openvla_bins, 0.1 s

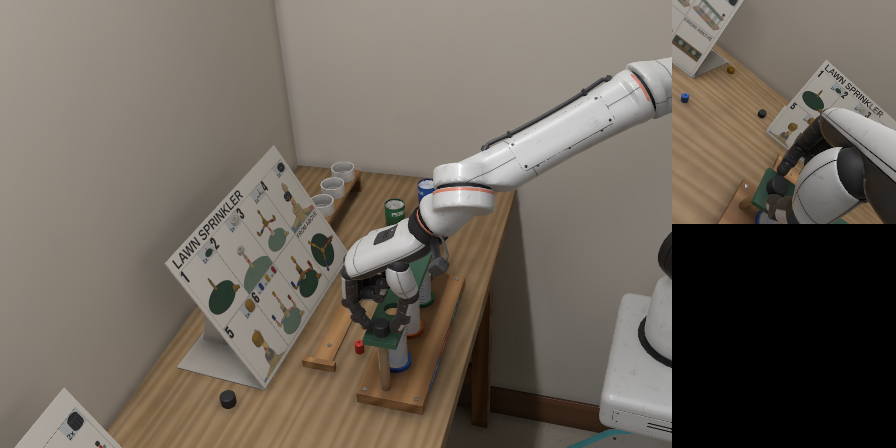R 73 160 1277, 9 81 57, -95 -10 30, 16, tips 21 40 176, 23 91 178, 10 63 99, -14 59 88, -31 57 79. Base. Camera 1046, -9 -82 -57

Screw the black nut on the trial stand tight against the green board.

128 128 128 128 128 128 19 123 131 128 133 125 128 128 128 128 128 128 128 128 128 128 128 128 128
